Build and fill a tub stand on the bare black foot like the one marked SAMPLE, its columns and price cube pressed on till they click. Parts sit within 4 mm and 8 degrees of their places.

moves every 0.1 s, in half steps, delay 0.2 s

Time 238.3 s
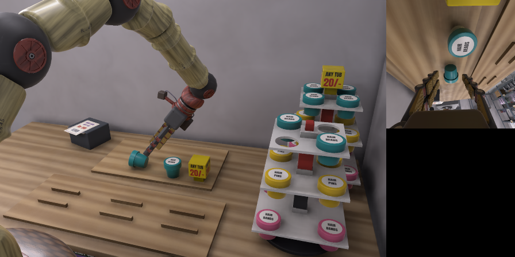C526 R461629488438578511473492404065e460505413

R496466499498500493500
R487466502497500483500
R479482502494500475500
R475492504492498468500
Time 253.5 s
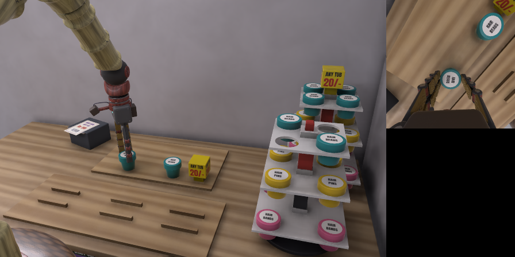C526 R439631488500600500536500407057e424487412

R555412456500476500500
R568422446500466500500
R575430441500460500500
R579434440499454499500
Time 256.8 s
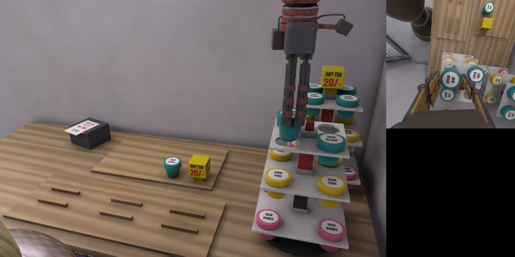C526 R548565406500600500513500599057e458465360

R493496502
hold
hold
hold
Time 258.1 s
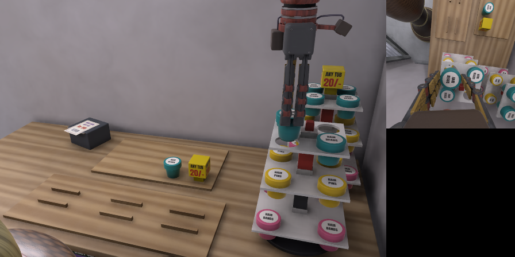C526 R548565406500600500513500599057e458465360

hold
R496508499
R494520497
R496530499
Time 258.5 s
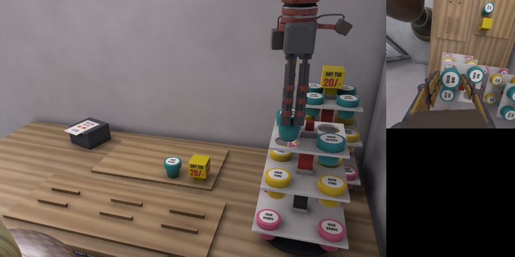C526 R548566406500600500513500599057e458465360

R497532500501500499500
R496534499
R496530499
R496522499
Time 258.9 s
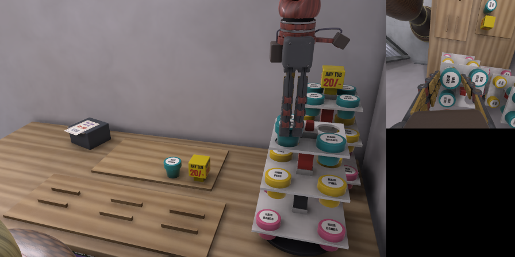C526 R548573406500600500513500599057e459466360

R497514500500500500511
R497506500
hold
R497496497
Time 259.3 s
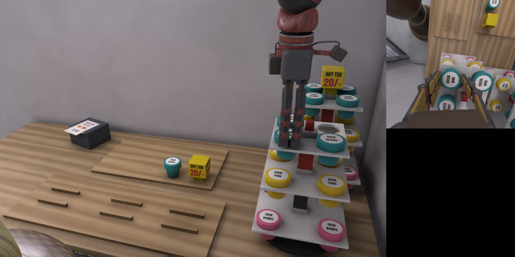C526 R548577406500600500513500599057e460467361

hold
hold
hold
hold
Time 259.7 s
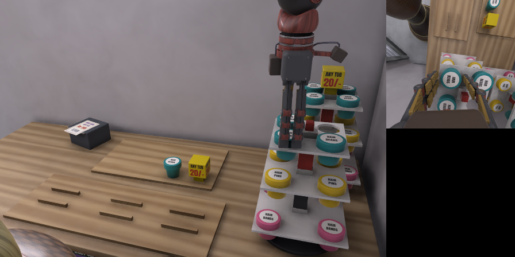C526 R548577406500600500513500599068e460467361

R497480500
R494462500
R487450507501504499500
R476456516500508500500
R457478539500520500500
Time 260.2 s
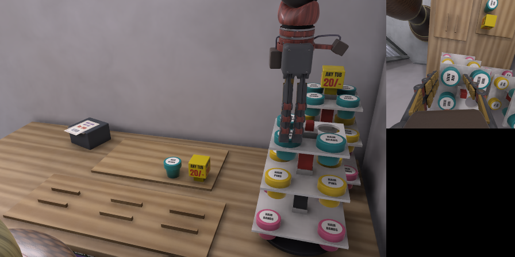C526 R547572407500600501514499599068e458466360

R438504560500534500500
R427524571500546500500
R423532573500552500500
R426538573501558501500
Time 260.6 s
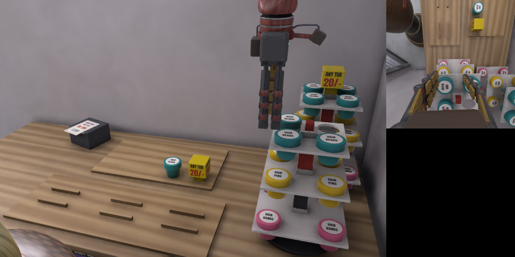C526 R536572418500600500536500593068e452464363

R426542570501562501500
R427546569501566501500
R426546570503568500500
R427546571503570500500
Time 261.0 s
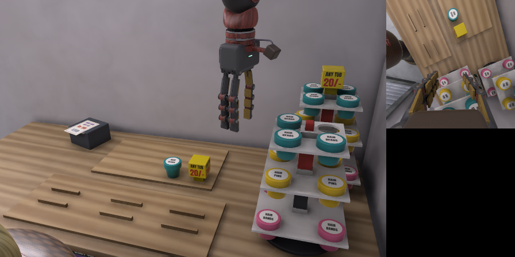C526 R521581433500600500573500569068e449465370

R427546571501570501500
R428548570501568501500
R430550569503566500500
R431552567503564500500
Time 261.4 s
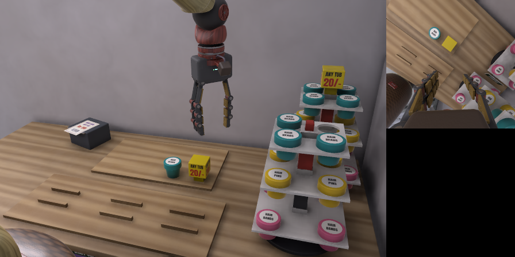C526 R505591448500600499597500525068e446468378

R430554566501560501500
R433556566501554501500
R437562564503548500500
R441566560503542500500
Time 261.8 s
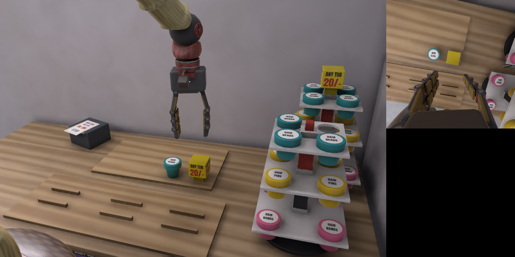C526 R491603462501600499598499482068e443474389

R446570554501534501500
R457568542501524501500
R471564528503514500500
R486548515504506501500
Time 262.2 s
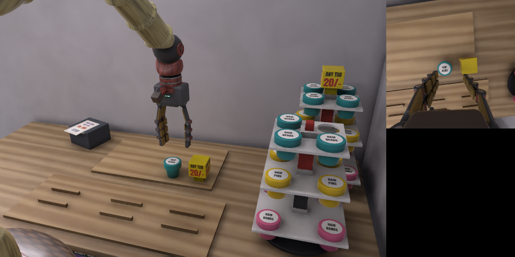C526 R479618474501600499591499458068e442482400

R496530504
R501512499
R501502496500500500500
hold
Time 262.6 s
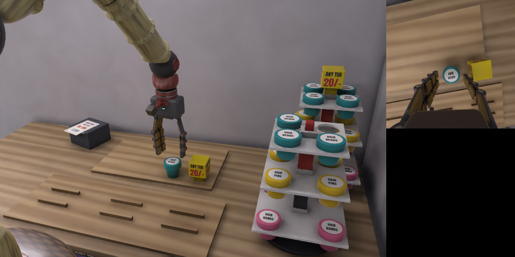C526 R477626476500600500589500455068e442486404

hold
hold
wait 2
R504496496
hold
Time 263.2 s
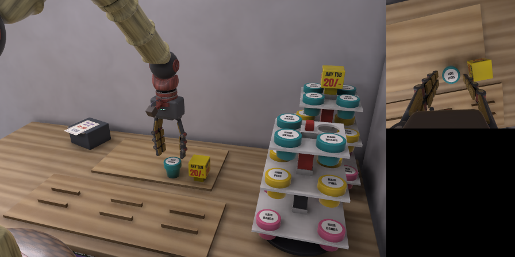C526 R477626476500600500589500455068e442486404

R504498496
hold
hold
hold
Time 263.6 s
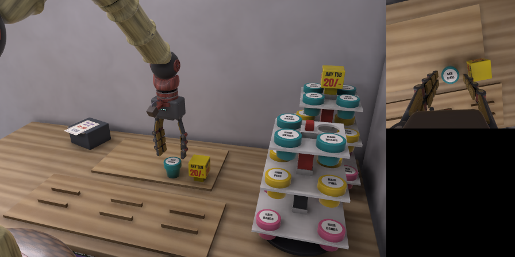C526 R478627476500600500589500455068e443486404

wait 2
R500506497
R500518497
R500526497
R499526499
R500520497
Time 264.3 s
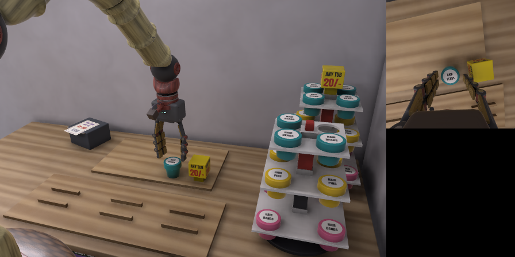C526 R478630476500600500589500455068e443488406

R500512497501500501487
R501504499
R500502497
hold
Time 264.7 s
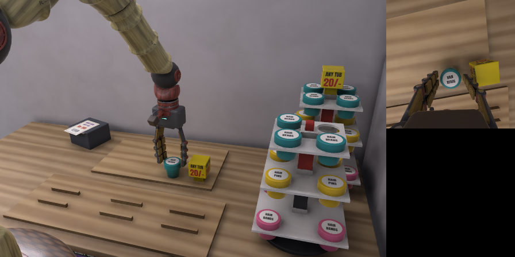C526 R477634476500600500589500455068e444490407

hold
hold
hold
R501496499501500499496
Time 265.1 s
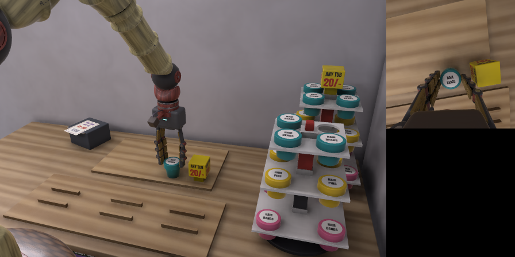C526 R477634476500600500589500455057e444491407

hold
hold
hold
R501478496
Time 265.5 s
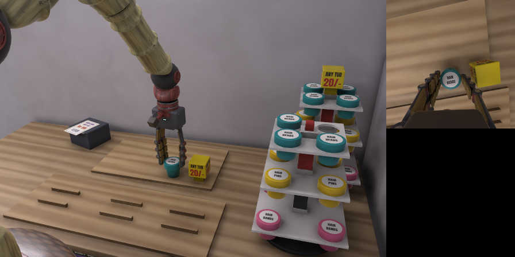C526 R477634476500600501589500455056e444490407

R503456494
R512426490
R522408482
R539398473
R553402467
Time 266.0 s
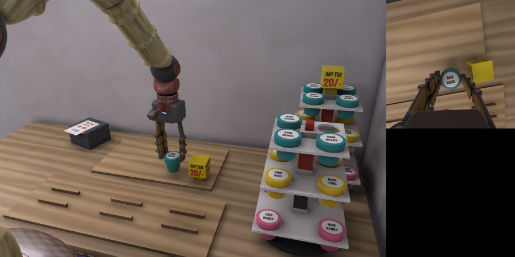C526 R479624475501600501589500455056e442483401

R564408461
R570414458497502500500
R572418455
R575422453
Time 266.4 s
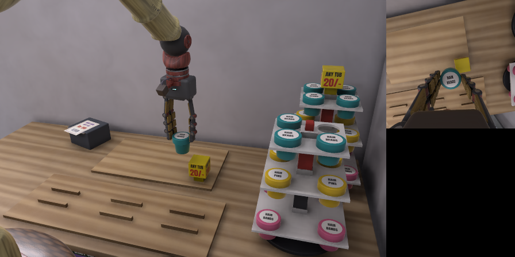C526 R490604469500600501589501455056e444475391

R578424452
R579426451
R579430451
R581432452
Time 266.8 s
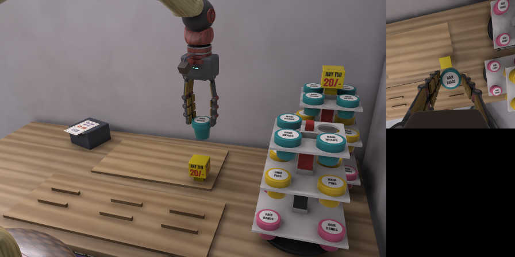C526 R506589460500600501589500455056e448471383

R582434451
R582434451499498499500
R583434449
R581436450
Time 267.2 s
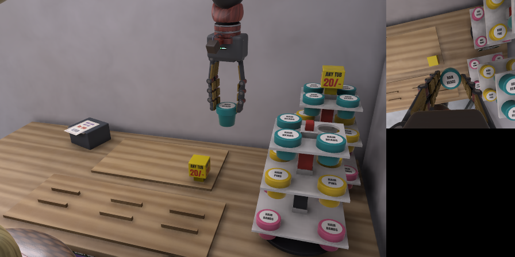C526 R524575450500600501589501455056e453470378

R582438448
R583440449
R585444448
R585448448
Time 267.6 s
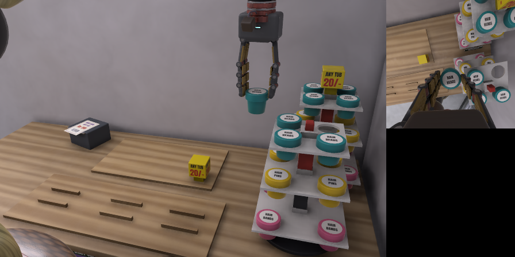C526 R542562440500600501590501455056e461471374

R589456446
R589470446
R582494451
R570518458
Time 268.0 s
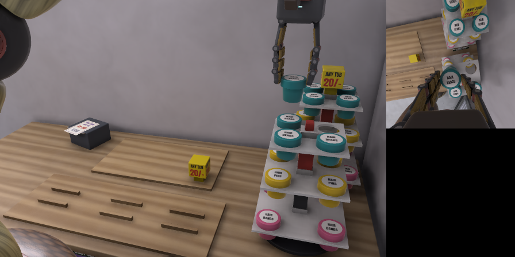C526 R561552429500600501590501455056e473478372

R547542470
R526554481
R508548491
R500534497
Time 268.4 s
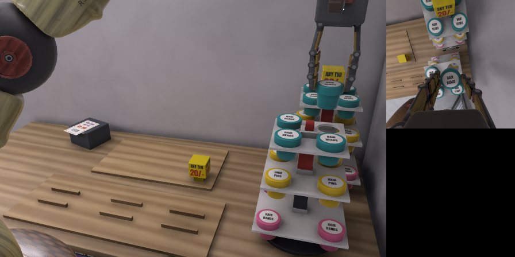C526 R575558421499600501589501455056e481484372

hold
R496502499
hold
hold
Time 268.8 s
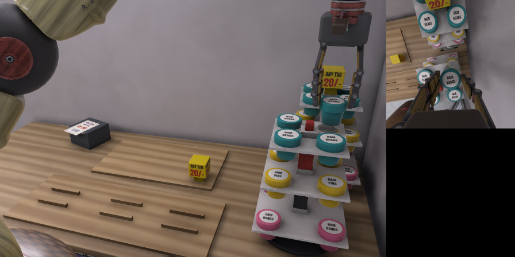C526 R576565421500600500590500455056e481485372

hold
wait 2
R492496500
hold
hold
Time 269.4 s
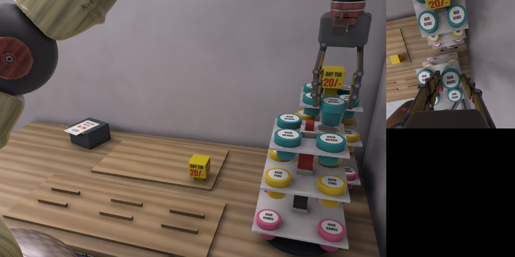C526 R576565420500600500590500455056e481485372

hold
hold
hold
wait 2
R497506500
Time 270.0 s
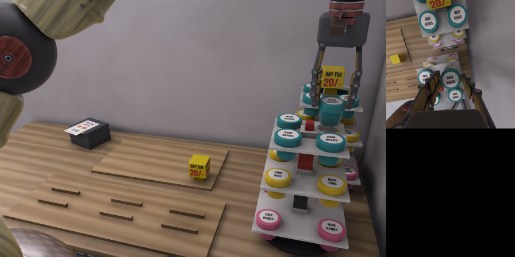C526 R575565421500600500590500455056e481485372

R497520500
R497530500
R497532500
R496532499
R496530499
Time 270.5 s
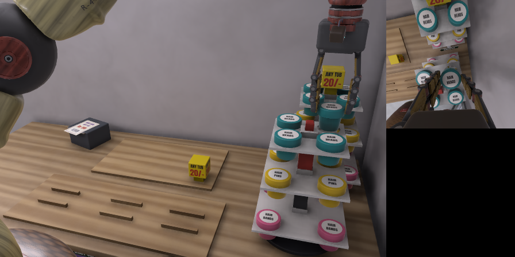C526 R576570421500600500589500455056e482486372

R497522497
R497514497500500500512
R496506499
hold
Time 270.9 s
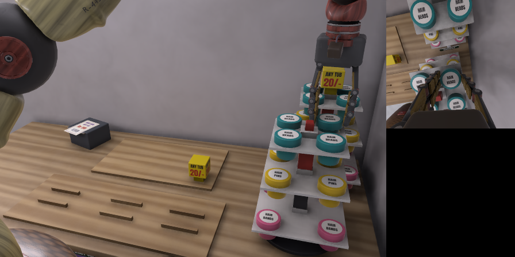C526 R575577421500600500589500455056e482487372

hold
hold
hold
R499496499
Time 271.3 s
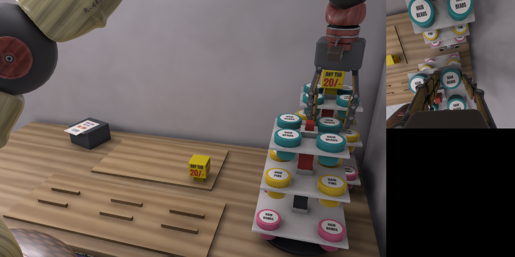C526 R575577421500600500589500455069e482487372

hold
hold
hold
R496478499
